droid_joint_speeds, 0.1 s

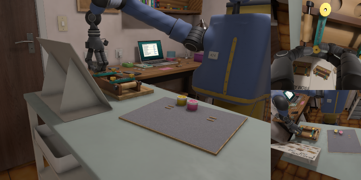R joints 131 47 -124 104 -82 24 47, 737 -369 90, 0 0 -100, -7 100 0, 13, tips 0 -19 158, 15 17 161, -15 17 161. Torso joints 452. Base. Camera 1281 591 319, -62 -73 -29, -76 64 0

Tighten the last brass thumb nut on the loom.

[-0.12, 0.05, 0.20, -0.01, -0.14, -0.06, 1.77, 1.00, 0.000, 0.000, 0.000, 0.000, 0.000, 0.000, 0.000, 0.000, 0.000, 0.000, 0.000, 0.000, 0.00]
